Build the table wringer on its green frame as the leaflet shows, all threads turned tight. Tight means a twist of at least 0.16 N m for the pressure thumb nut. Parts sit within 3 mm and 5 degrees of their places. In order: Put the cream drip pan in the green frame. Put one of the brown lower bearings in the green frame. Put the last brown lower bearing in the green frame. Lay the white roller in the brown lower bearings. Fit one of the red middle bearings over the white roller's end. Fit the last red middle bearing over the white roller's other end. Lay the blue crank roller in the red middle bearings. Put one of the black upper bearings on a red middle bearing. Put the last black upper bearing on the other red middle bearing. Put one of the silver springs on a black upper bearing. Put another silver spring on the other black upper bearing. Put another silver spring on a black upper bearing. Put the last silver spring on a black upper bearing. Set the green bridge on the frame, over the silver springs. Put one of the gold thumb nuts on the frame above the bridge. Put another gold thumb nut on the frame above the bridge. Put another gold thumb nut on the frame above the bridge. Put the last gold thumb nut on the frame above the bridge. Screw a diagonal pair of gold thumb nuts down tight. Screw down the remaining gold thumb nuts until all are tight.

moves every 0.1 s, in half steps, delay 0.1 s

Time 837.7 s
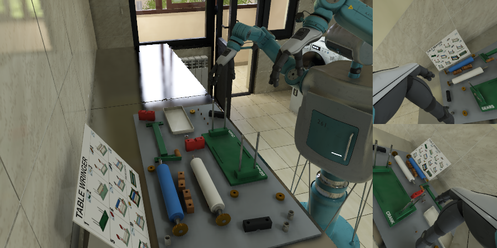C529 R543610545500600500416500445096t515488623i521606624m504606625e602581617 L575569442500600500584500555096t515512623i521394624m504394625e652556427

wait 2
R498500502498502500500
R498500506496504500500
R497502512494506498500
R497504514492506498500e499526510
R495504514490508499500e497534512
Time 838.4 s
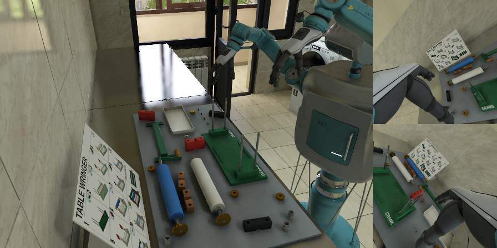C529 R542610546501600497415499447096t515488623i521606624m504606625e602583618 L575569442500600500584500555096t515512623i521394624m504394625e652556427

R495506514490510497500e497536512
R493508514488512497500e495540512
R493508510486510497500e491544510
R492508504488508497500e486544507
R492508498488508497500e480546501
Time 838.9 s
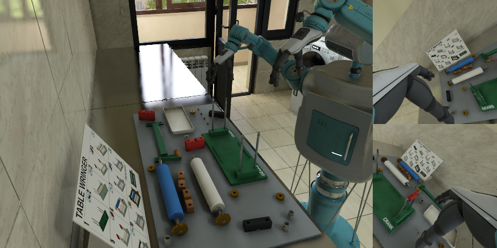C529 R541611549503599485410496456096t515488623i521606624m504606625e601593621 L575569442500600500584500555096t515512623i521394624m504394625e652556427

R492508490488508497500e476544497
R493506484488506497500e472542493
R493502480490504499500e467540490
R493498474492502498500e465530486
R494494468494502500500e465522484
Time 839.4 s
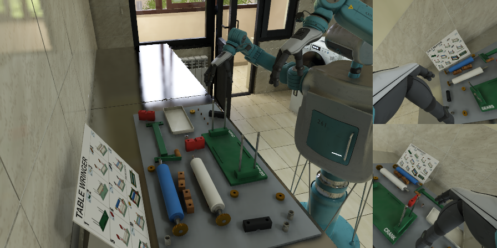C529 R539613545504597474408493462096t515488623i521606624m504606625e595605620 L575569442500600500584500555096t515512623i521394624m504394625e652556427

R494490466494502502500e463514482
R496486468e467508478
R496484470498500504500
R499484472500500504500
R499482474500502504500
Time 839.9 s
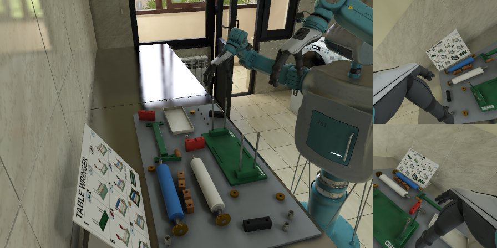C529 R537610537502596471408490463096t515488623i521606624m504606625e586608615 L575569442500600500584500555096t515512623i521394624m504394625e652556427

R499482478500502506500e479492481
R499484482502502506500e487486489 Le502496500
R501488488
R501488490502500504500
R500494494
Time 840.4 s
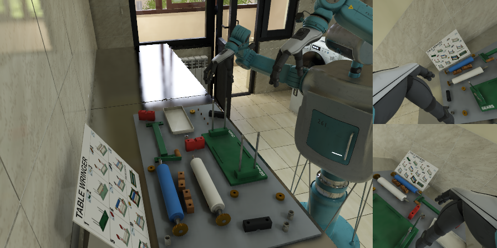C529 R537605532498596472408487464096t515488623i521606624m504606625e581606610 L575569442500600500584500555096t515512623i521394624m504394625e653556427

R500498498
hold
hold
hold
B502494493
B505482479
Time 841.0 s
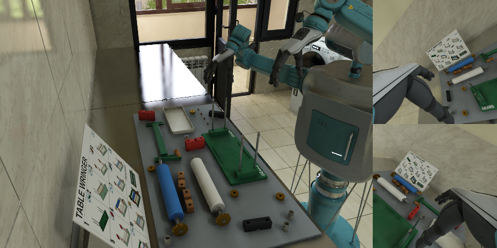C529 R537605531497596473408487464096t515488623i521606624m504606625e580605610 L574569442500600500584500555096t515512623i521394624m504394625e653556427

B508467463
B510455450
B511447442
B511445438
B511447440
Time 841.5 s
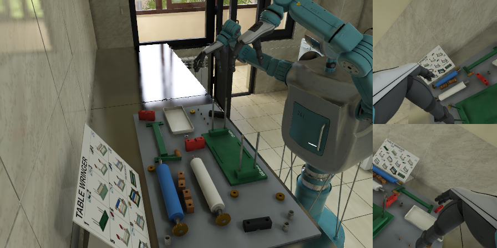C529 R526605572492596474403487480096t515488623i521606624m504606625e581605638 L548569478500600500592500540096t515512623i521394624m504394625e626556446

B510454448
B508464459
B505478474
B502492490
hold
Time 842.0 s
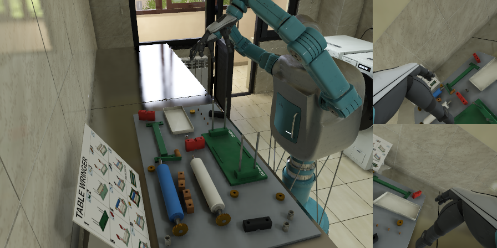C529 R523605612488596475401487495096t515488623i521606624m504606625e589605671 L529569515500600499597500525096t515512623i521394624m504394625e599556474

hold
R500500500500502500500
hold
hold
hold
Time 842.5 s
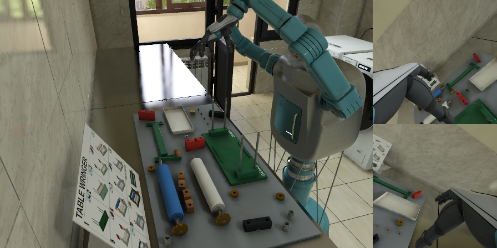C529 R523605610488596475401487496096t515488623i521606624m504606625e589605670 L530569514500600500597500525096t515512623i521394624m504394625e599556474

hold
hold
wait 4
Rt500497499i500504498m500502499
Rt500489495i500513494m500508496
Rt500482489i500519488m500515490
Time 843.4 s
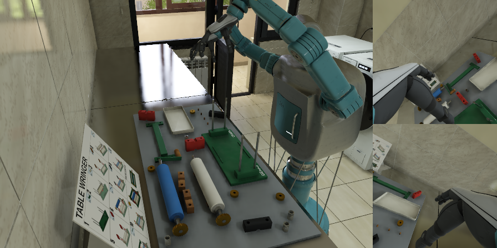C529 R523605610488596475401487496096t515486623i521607624m504608625e589605671 L530569514500600500597500525096t515512623i521394624m504394625e599556474

Rt501481487i500519486m500515489
Rt503486488i500513488m500515488
Rm500511491
hold
Rt497499498
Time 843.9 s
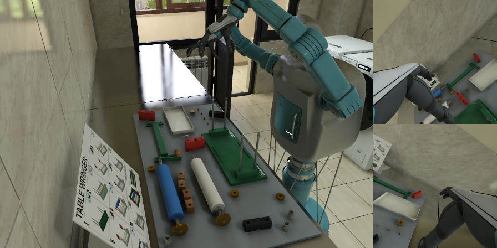C529 R523605610488596475401487496096t518464607i521629608m504629609e589605671 L530569513500600500597500525096t515512623i521394624m504394625e599556474

R498502498t497502502i500497503m500497503
R491514488t498508507i500491507m500491508
R481528475t500510509i500493506m500493506
R470542461504498498500t500506504i500496502m500498500
R461552450508494498500t500498498i500499501m500498501
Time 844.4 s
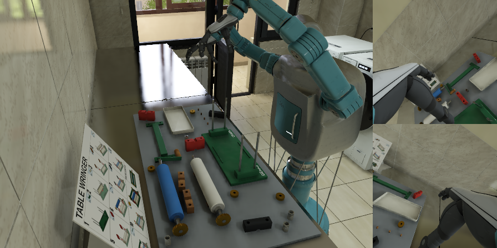C529 R520609607488596475401487496096t515472614i521622614m504623614e588605670 L530569514500600500597500525096t515512623i521394624m504394625e599556474

R457560442510492495500t500500499i500496503m500496503
R455564438510492495500t500501501i500497503m500497504
R453566438510494495500i500497502m500496503
R453566438510494497500t500502501m500498502
R453564438510492497500t500502501
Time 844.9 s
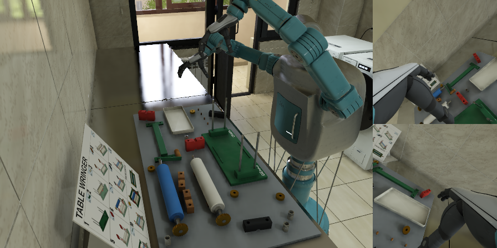C529 R509625591494598484401492489096t516473614i521618616m504619617e574606662 L530569514500600500597500525096t515512623i521394624m504394625e599556474

R453564438510492497500t500503502i500498501m500499501e445506449
R453566438510494497500t500512505i500491504m500494501
R455566438510494497500t500501501i500500501m500500499
R455568440510492497500i500503499m500502499
R457568444510492497500
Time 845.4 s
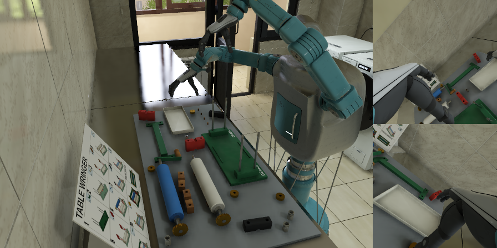C529 R496643575498600493402497481096t515479617i521615619m504616618e559609648 L530569514500600500597500525096t515512623i521394624m504394625e599556474

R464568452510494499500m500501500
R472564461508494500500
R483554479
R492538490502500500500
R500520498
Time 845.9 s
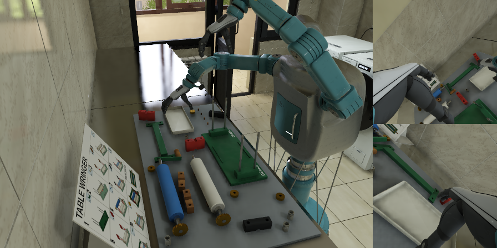C529 R489660566500600500403500476096t515476616i521618617m504618618e551615635 L530569513500600500597500525096t515512623i521394624m504394625e599556474

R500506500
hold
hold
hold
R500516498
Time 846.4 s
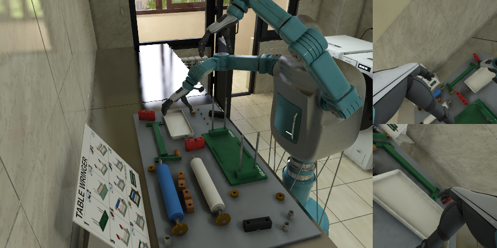C529 R489661566500600500403500477096t515476616i521618617m504618618e551616634 L530569514500600500597500525096t515512623i521394624m504394625e599556474

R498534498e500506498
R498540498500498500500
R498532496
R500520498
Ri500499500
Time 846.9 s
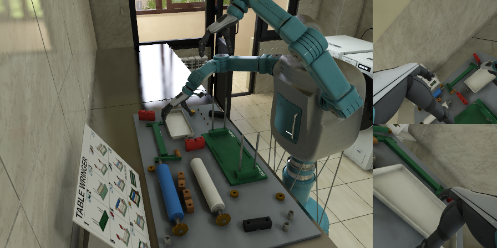C529 R488668565500600500403500476096t515476616i521619616m504620617e551618634 L530569514500600500597500525096t515512623i521394624m504394625e599556474

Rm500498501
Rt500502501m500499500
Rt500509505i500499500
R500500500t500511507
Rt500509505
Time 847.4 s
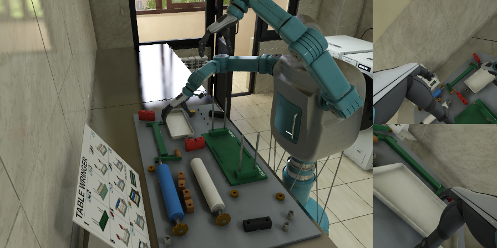C529 R488669565500600500403500476096t515480619i521619616m504619617e551619634 L530569513500600500597500525096t515512623i521394624m504394625e599556474

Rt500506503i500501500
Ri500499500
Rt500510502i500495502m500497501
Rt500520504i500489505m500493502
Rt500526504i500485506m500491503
